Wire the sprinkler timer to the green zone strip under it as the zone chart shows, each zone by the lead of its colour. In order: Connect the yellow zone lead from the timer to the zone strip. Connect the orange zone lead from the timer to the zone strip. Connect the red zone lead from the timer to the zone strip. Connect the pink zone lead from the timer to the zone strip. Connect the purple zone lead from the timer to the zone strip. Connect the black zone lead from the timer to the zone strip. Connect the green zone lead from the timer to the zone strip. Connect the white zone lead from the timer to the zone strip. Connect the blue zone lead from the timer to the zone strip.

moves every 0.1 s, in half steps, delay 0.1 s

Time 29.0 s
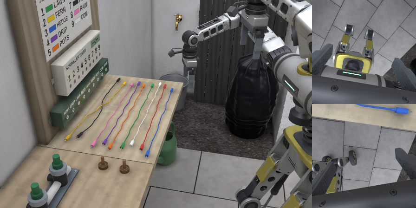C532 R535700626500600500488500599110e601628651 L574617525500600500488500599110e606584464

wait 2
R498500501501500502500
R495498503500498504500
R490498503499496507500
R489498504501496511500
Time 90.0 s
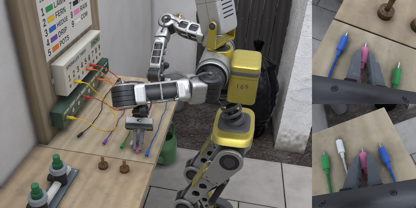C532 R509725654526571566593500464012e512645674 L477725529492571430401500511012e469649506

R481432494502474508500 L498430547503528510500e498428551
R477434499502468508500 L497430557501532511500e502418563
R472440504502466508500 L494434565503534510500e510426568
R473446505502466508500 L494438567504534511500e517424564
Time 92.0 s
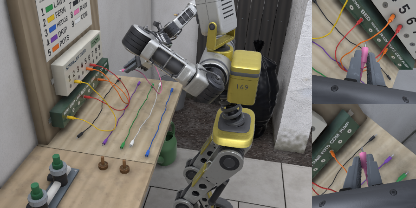C532 R477678662432567529562532572012e558627700 L462671604425564518484457589012e481609531

R456472511493466504500 L448472576513534502500
R453474510493464504500 L437476573513534500500
R447476508493464504500 L425482566512532498500
R442480507493466504500 L414492556511528499500
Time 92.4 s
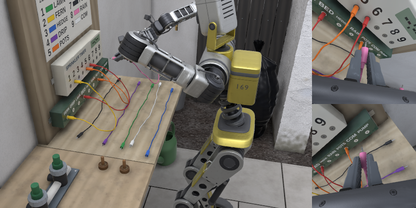C532 R467672664425566506540538584012e566631702 L449665620433561542507449586012e477614528

R435484506493472504500 L417520541509522500500
R434486504495478503500e460482490 L432550526506516499500e480544504
R441492489498486501500e453476485 L461574512504510498500
R449498469e446474480 L489588504
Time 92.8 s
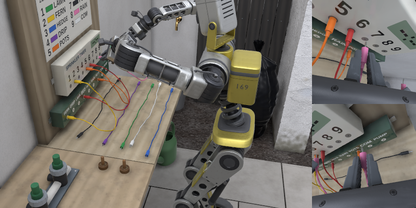C532 R453668665424564488523542588012e561630702 L433671628440559555519444581012e473623527

R452502442 L499594498
R453502423 L500594496
R453518423 L502618492
R452534437 L504644491
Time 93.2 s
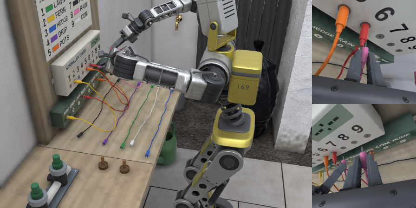C532 R443668651424564488521542588012e547624696 L433687628440557556522444580012e470633528

R465542462 L496582500
R483536482 L505552497
R494524497 L502528499
hold
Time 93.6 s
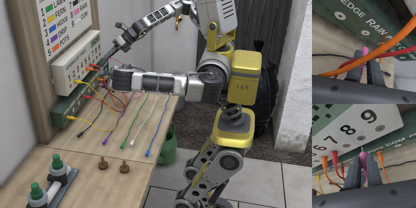C532 R436677644424564488522542588012e536625690 L433706628441559556520444580012e468646530

L500500500
hold
R500500500
hold
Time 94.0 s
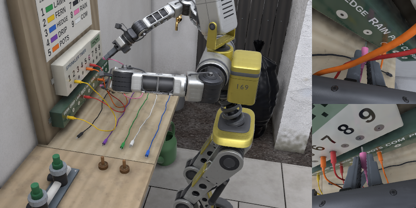C532 R436677645424564488522542588012e536626690 L433706628441559556520444580012e468647530

hold
hold
hold
hold
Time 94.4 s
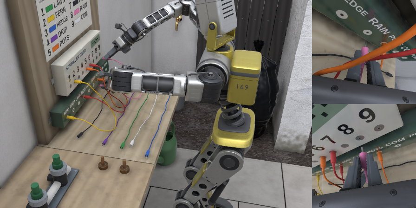C532 R436677644424564488522542588012e536626690 L433706628441559556520444580012e468647530

R492498502e498494496 L491498500
R484498504e492494493 L480498502501502502500
R481498503e492496493 L479500503
R483500502 L481500503
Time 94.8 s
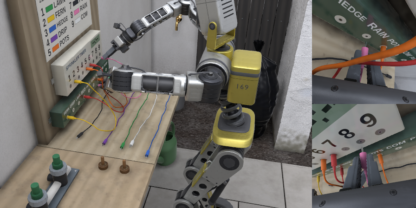C532 R434677645424564488522542588012e535625690 L430706628441558556521444580012e468647530

R484500504 L487500505
R487500505 L486498503
R487500505498500501500 L486500503
R487500505 L486500503
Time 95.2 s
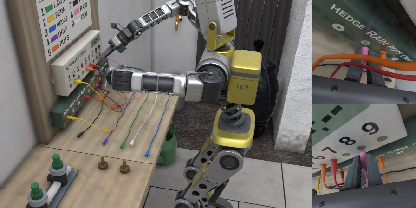C532 R430677646424564488522542588012e533625688 L427706629442558556521443580012e468647531

hold
L489500501
R495500503
hold
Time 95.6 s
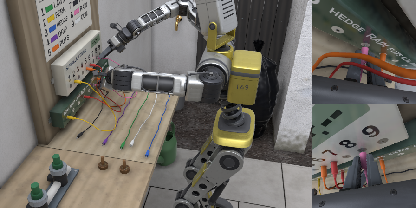C532 R430677646424564487521543588012e532626688 L426706629442558556521444580012e468647532

hold
R493498504 L487498500
R490498503 L479498503e501494506
R487498505 L471498502e501492511
R483498507 L465496503
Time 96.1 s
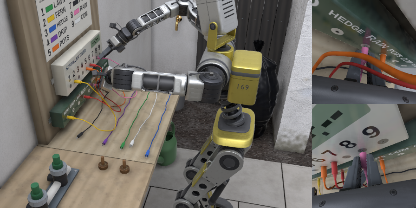C532 R429677646425565487522542588012e532626688 L425706629443559557521444580012e468647532

R479498507
R477498508
R474498510 L480498502
R474498510 L485498501
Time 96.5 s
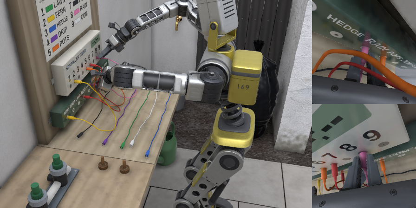C532 R428677646425565487522543588012e531626687 L424706629443560557521444580012e468646533

L487498500
hold
hold
R489498504 L494498501
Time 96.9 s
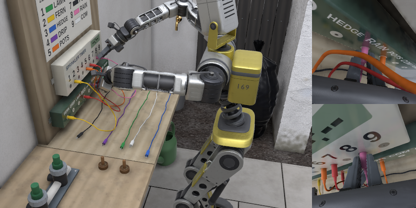C532 R428677646426566486522543588012e530626687 L424706629442559557521444580012e468646533

R502498499 L502498499
R504496498
L502498499
hold
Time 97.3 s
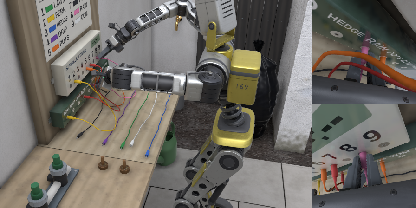C532 R428677646425564487522543588012e531626687 L424706629442558556521444580012e468646532

hold
hold
R504496498501500502510 L502500499501500502510
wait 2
L500500500
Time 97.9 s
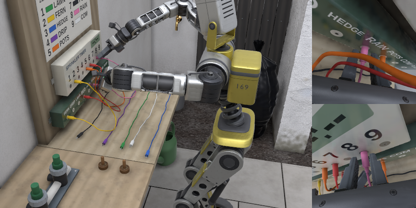C532 R428677646424564488521542588022e531626687 L425706629441558557521443580022e468647532

R503498501 L504498498
R523482504499502498500 L518482483497498499500
R548464508501504497500 L536466466496496497500
R569454510502508495500e553468517 L555456454495492496500
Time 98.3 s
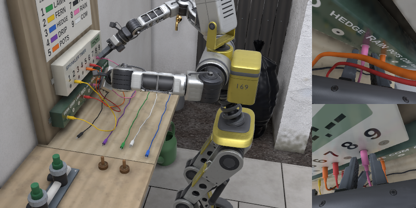C532 R430675646424564488522542588022e533625688 L426705628441558556520444580022e468645531

R584456511502514487500 L566454446492488493500
R593466511502520483500 L575460441487482489500
R598476513501524481500 L578468439485478485500e513444486
R595488516500528479500 L574474435486476483500
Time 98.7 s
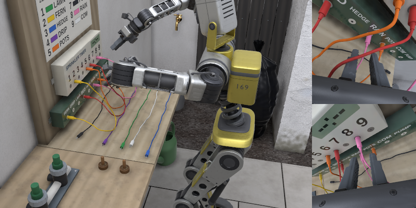C532 R448666649428570496534539586022e545619692 L440695616439564547510448585022e469636523

R587500518499530478500 L565480428485474481500
R575508521498530476500 L551486422487472480500
R565514526496530477500e522488499 L537488418488472479500
R553520530495530478500 L523492412490472478500
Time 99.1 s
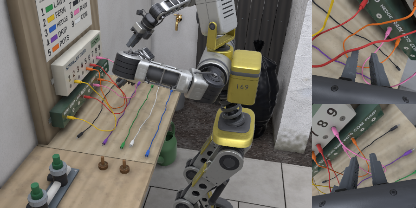C532 R467665652441580510557533576022e554616694 L454690601442576529488457589022e472626518

R542524532495530478500 L512494409492472477500
R533528535493530479500 L502496408492472477500
R526530536491530480500 L495498407495472478500e522498431
R522532536490530482500 L490500407496472477500e525502429
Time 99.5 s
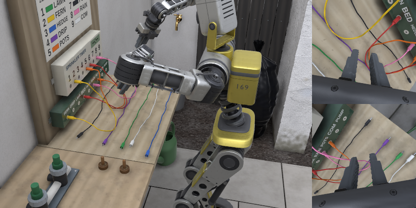C532 R476670659457589517577525559022e556615694 L457688581451586512463466586022e475625505

R517534536490530482503e493526513 L486502407497472479503
R512536534489530483500 L483504411499472478500
R508538536487530484500 L481508415501472477500
R505540534485528485500 L478510418502470478500
